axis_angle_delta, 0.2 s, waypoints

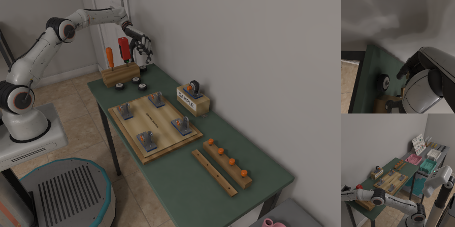R 688 154 64, -44 -56 -70, 79 -61 0, 40, tips 21 25 176, 22 109 178, 9 62 106, -14 57 94, -30 55 85. Base. Camera 202 -1008 665, 39 68 -62, 85 -52 -3

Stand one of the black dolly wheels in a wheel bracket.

position: 0.0 0.0 0.1; rotation: 0.53 -0.69 0.49 0.4; gripper: 4.0; thumb: 0.0 0.0 0.0; index: 0.0 0.0 0.0; middle: 0.0 0.0 0.0; ring: 0.0 0.0 0.0; little: 0.0 0.0 0.0
